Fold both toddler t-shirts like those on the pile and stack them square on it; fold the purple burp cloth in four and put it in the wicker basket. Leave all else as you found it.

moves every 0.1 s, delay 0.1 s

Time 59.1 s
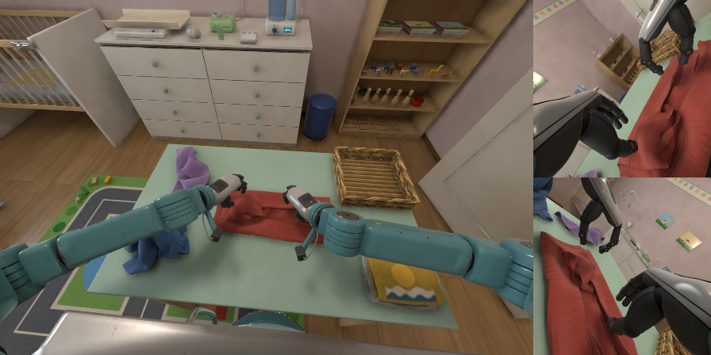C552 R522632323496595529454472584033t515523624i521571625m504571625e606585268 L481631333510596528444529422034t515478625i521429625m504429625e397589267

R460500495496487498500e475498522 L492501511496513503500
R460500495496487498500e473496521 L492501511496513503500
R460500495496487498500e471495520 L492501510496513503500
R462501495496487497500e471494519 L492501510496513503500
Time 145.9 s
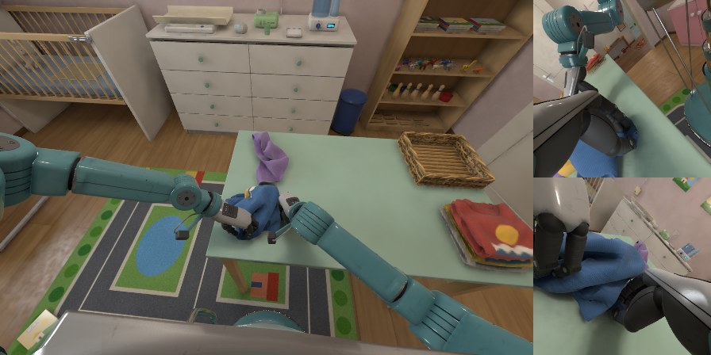C552 R519647323499600505482495598005t516540621i521559623m504561624e581608251 L486646310506600500400506504019t515472625i521439626m504438625e404558297

Rt500508497i499492498m500496499 Lt500493500i500509499m500506500
Lt500493499i500508499m500506500
Rt500509497 Lt500493499i499503499m500506500
Ri500492497m500496499 Lt500493500m500506500
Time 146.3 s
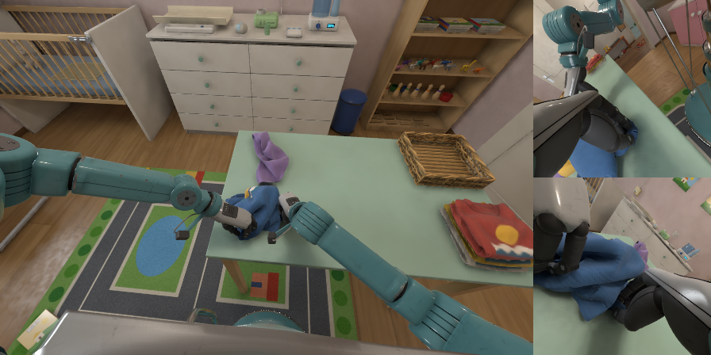C552 R519647323499600505482495598004t516540622i521559624m504559624e581608251 L486646310506600500400506504006t515466625i522446627m504444626e404558297

Rt501510497 Lt500494500m500506500
Ri500491497 Lt501493499m500504499
Lt501491499m500501499
Rt501511496m501496499 Lt501489497i500507498m500504498
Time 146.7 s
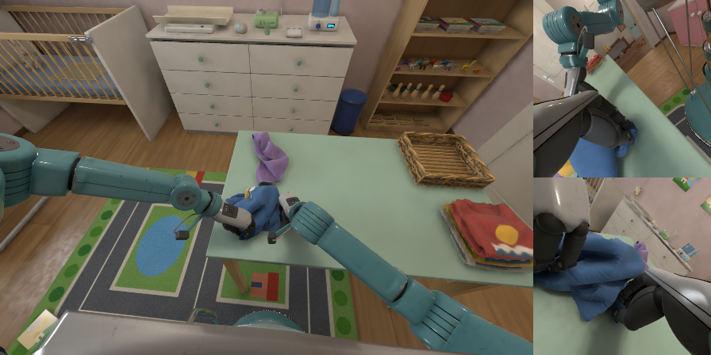C552 R519647323499600505482495598003t516540622i521559624m504558624e581608251 L486646310506600500400506504001t514463626i521446626m504448626e404558297

Lt502483494i499511496m500506497
Lt503478491i499515494m501509496
Ri499490497
hold
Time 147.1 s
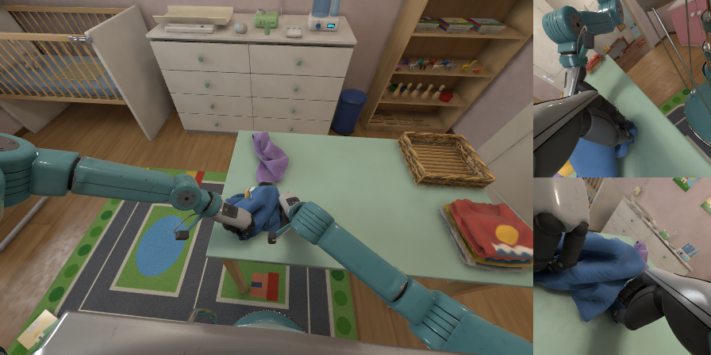C552 R520647323499600505482495598003t517540622i521559624m504558624e581608251 L486646310506600500400506504000t515461625i521447626m504449625e404558297

hold
Rm500496499
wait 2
Rt501512496m500496498
hold
R501501500i500490497
Ri500489496m500495498
Rt501513495
hold
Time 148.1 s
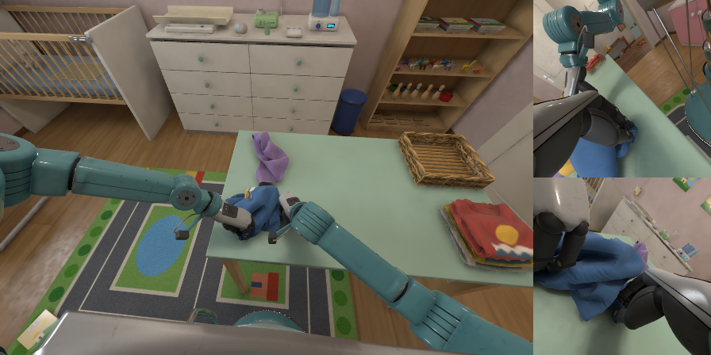C552 R520647323499600505482495598003t517540623i521558625m504557625e581608251 L486646310506600500400506504000t515461625i522447626m505449625e404558297

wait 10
R501498500 L498501498500500501500
R502495500499500500500 L498497498500500502500
R503490499499499499500 L499492499500499502500
R504486498498499499500 L500487499500498502500
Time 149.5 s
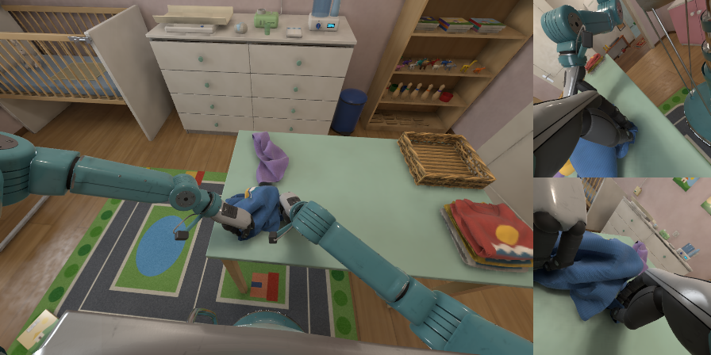C552 R520646323499600505482495598003t517540623i521558625m504557624e582608251 L486645310505600500400505504000t515461625i522447626m505449625e404557297

R505483498498498500500t500513495 L501483499500498503500
R506482497497498500500 L501481499500498503500e500484503
R508481496 L501481499500498502500e498485501
R509481496499499499500 L500482500500497501500e496488499
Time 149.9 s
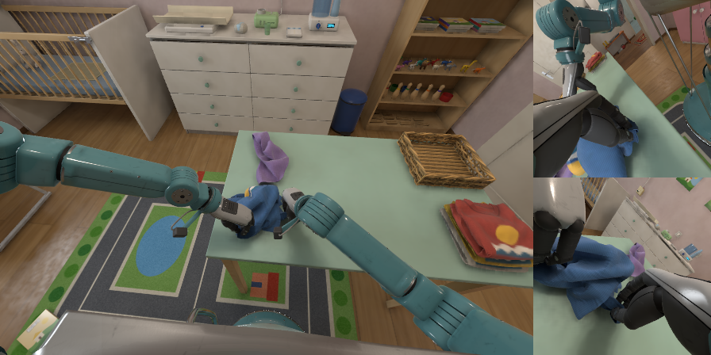C552 R522639322500600501480498598003t517540623i521558625m504557624e584607253 L486639309501600500400501501000t515461625i522447626m505450625e404551298

R508482496499498499500 L500482500500496500500
R508483496 L501483500499495500500
R509483495 L502482500499495500500
R509482495500499500500 L502482500500495500500
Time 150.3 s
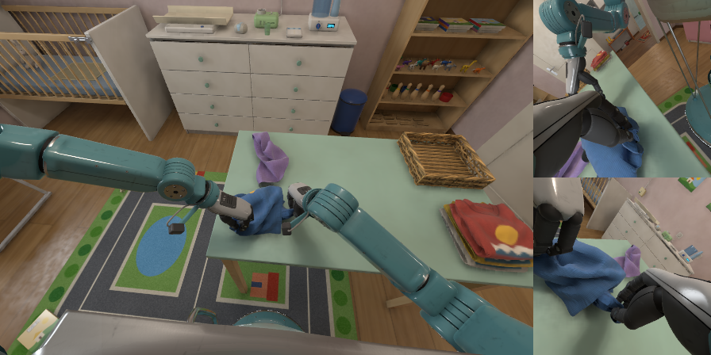C552 R526631320501600500478500598002t517540623i521558625m504556624e587605254 L486631309500600500400500496000t515461625i522447626m505450625e401547297

R510482495e511494503 L502483500500496500500
R510483495500499500500e512494503 L503483501500496500500
R510484495 L504483501500495500500
R511484494500499500500 L503483501500495500500
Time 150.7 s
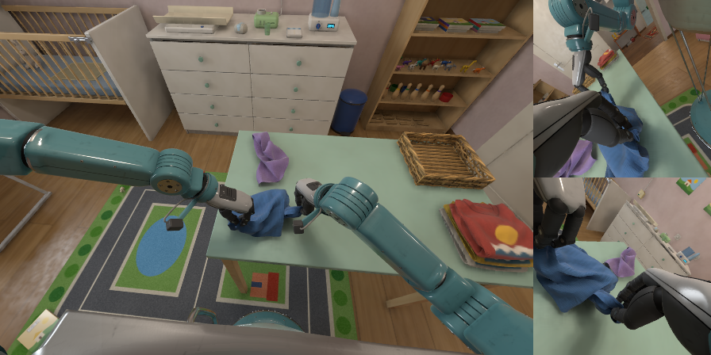C552 R530623318500600501477500597002t517540623i521558625m504556624e591603255 L487623309500600500401500489000t515461625i522447626m505450625e399544296

R511483494 L504483501500495500500
R511483494499499500500 L505484500500495500500
R511484494499499500500 L505484501500495500500
R512484494500499500500 L505484501500496500500
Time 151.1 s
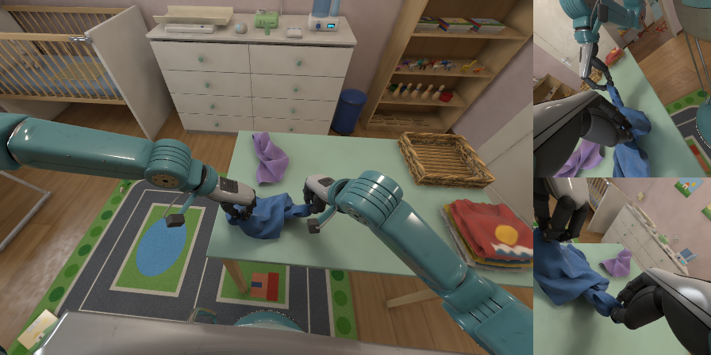C552 R535616315500600500475500597002t517540623i521558625m504556624e595601255 L489616310500600500402500481000t515461625i522447626m505450625e399542296

R512484493 L505484501500496500500
R512484493500499500500 L505485501500495500500
R513485493 L506485502500495500500e504491503
R513486492500499500500 L506485502500496500500
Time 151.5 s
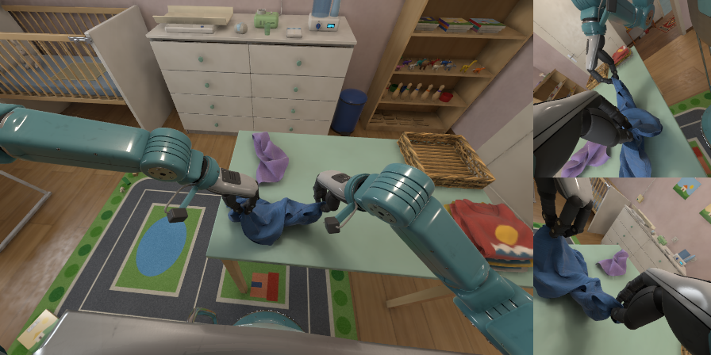C552 R540609312500600501474499597002t517540623i521558625m504556624e599599255 L491609310500600500403500474000t515461625i522447626m505450625e399540296

R512487493 L506486501500496500500
R511489494499499500500 L505489501500496500500
R508492495 L504492501500497500500
R506494497 L503494502
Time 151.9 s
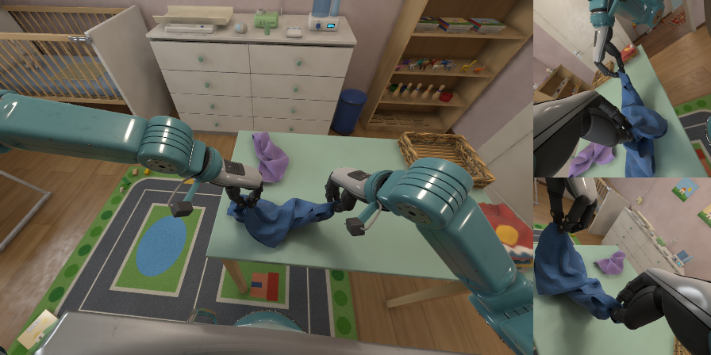C552 R545603309500600500473500596002t517540623i521558625m504556624e604596255 L493603311500600500405500468000t515461625i522447626m505450625e400536297

L502497501500499500500
R501499500
hold
hold
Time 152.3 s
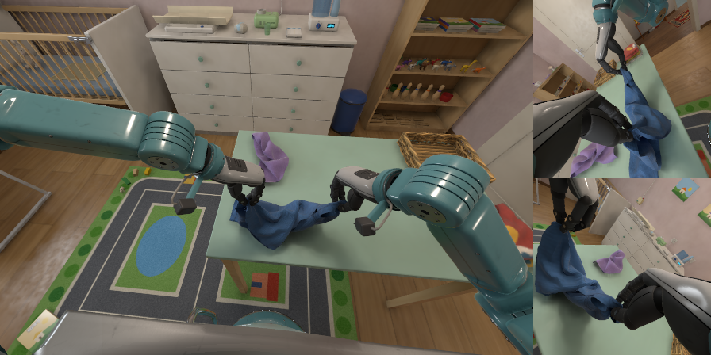C552 R547602308500600500473500596002t517540623i521558625m504556624e605596255 L494602311500600500406500466000t515461625i522447626m505450625e401536298

hold
hold
hold
hold
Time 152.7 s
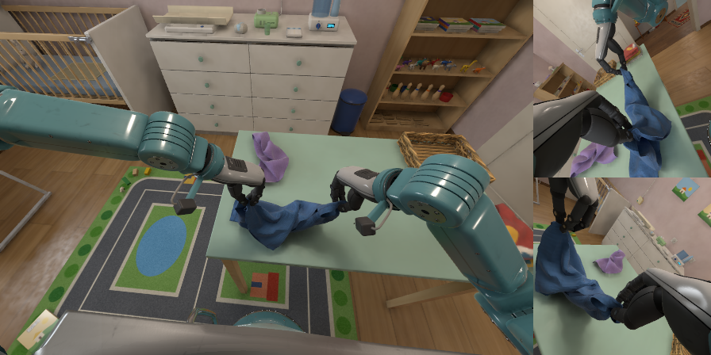C552 R547602308500600500473500596002t517540623i521558625m504556624e605596255 L494602311500600500406500467000t515461625i522447626m505450625e401536298

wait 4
R501503501500499500500
R502508502
R504513503500498500500
R505517503
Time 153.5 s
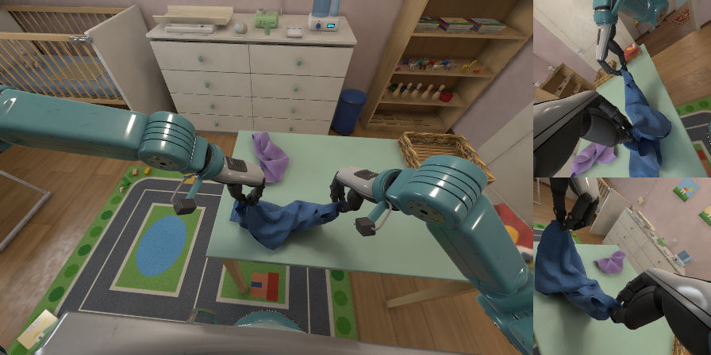C552 R547603309500600500472500596002t517540623i521558625m504556624e605596254 L494602311500600500406500467000t515461625i522447626m505450625e401536298

R506520504501498500500
R507523505501497500500
R507524506500497500500
R508524506500497500500
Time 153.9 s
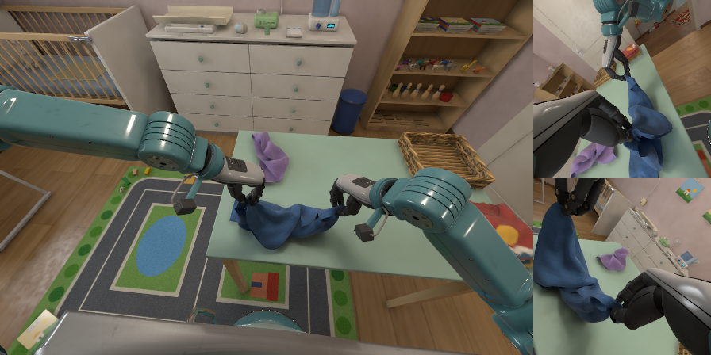C552 R550612311500600500468500595002t517540623i521558625m504556624e609596247 L494602311500600500406500467000t515461625i522447626m505450625e401536298

R507524506500497500500
R507524506500497500500
R507524506500497500500
R507524506500497500500
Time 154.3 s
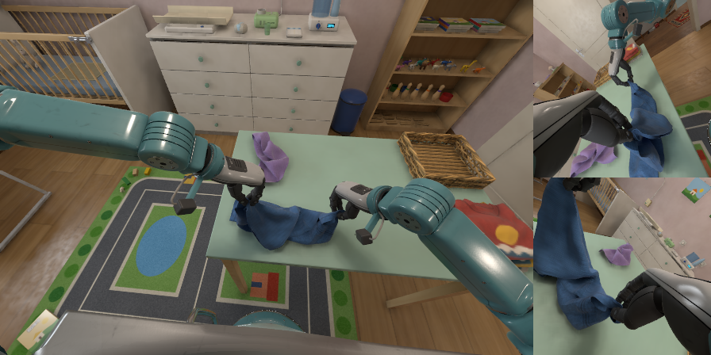C552 R553622313500600500464500593002t517540623i521558625m504556624e611596242 L494602311500600500406500467000t515461625i522447626m505450625e401536298

R506522505500497500500
R506519504
R505514503501498500500
R503509502
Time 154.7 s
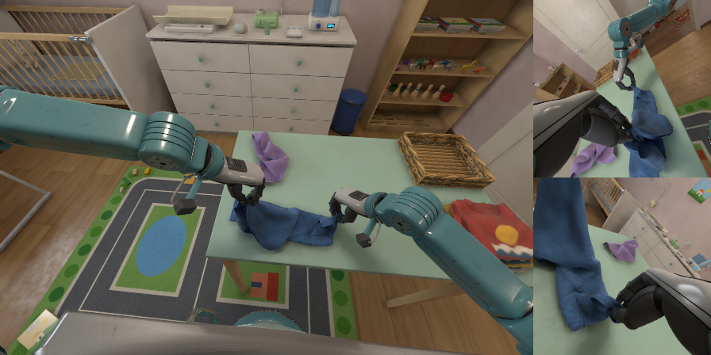C552 R556632316500600500461500592002t517540623i521558625m504556624e612596239 L494602311500600500406500467000t515461625i522447626m505450625e401536298

R501505501
hold
hold
hold
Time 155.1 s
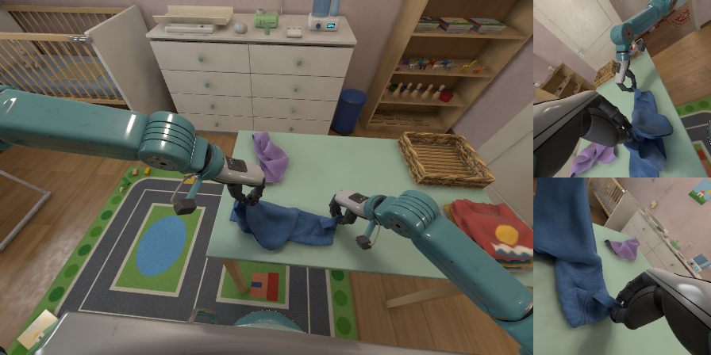C552 R556634316500600501459500591002t517540623i521558625m504556624e612596238 L494602311500600500406500467000t515461625i522447626m505450625e401536298

hold
hold
R500499500
hold
R500499500
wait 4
Rt499504498i499496498m500502500
Rt498488501i500509500m500513501
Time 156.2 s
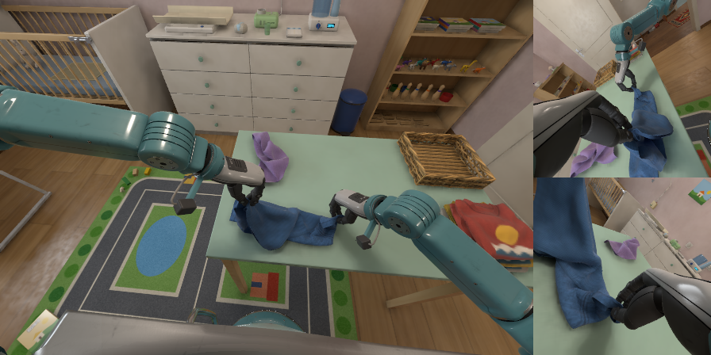C552 R556634316500600501459500591002t517540623i521558625m504556624e612596238 L494602311500600500406500467000t515461625i522447626m505450625e401536298

Rt498478502i500518501m500519501
Rt499476502i500520501m500517501
Rt500485501i500512500m500511500
hold
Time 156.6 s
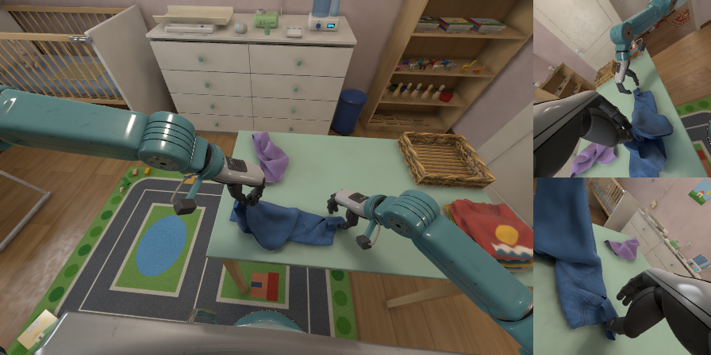C552 R556634316500600501459500591041t515519625i521576626m504575626e612596238 L494602311500600500406500467000t515461625i522447626m505450625e401536298

hold
hold
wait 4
R500498499500498500500
R501495497500496500500
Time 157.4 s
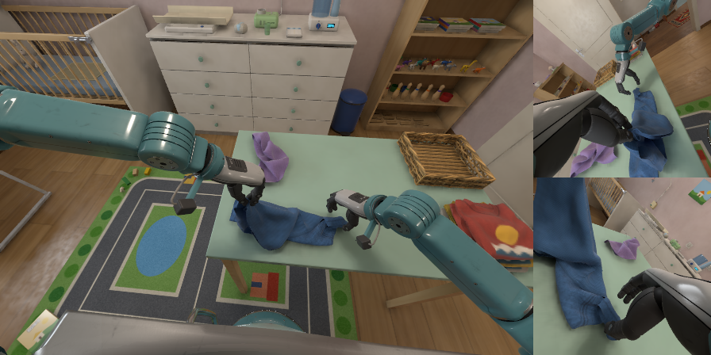C552 R556634316500600501459500591047t515516625i521578625m504578625e612596238 L494602311500600500406500467000t515461625i522447626m505450625e401536298

R502492494500495500500
R503490492500493500500
R504488490500491500500
R505486490500490500500
